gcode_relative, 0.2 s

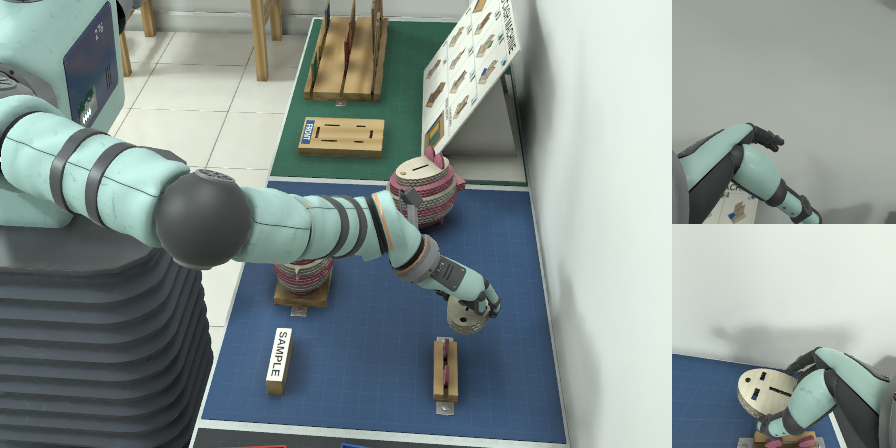R 613 -144 102, 20 38 -90, 89 -46 1, 36, tips 13 6 104, 13 73 105, 6 37 57. L 459 308 517, 29 -85 -44, -96 -25 -17, 81, tips 13 10 103, 18 -89 104, 3 -89 105. Base. Camera 519 -980 877, -8 79 -61, 100 9 -2

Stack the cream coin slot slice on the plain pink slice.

T1 G91 G1 X-37.3 Y20.6 Z18.9 A0.3 B0.2 C2.0 S21.4
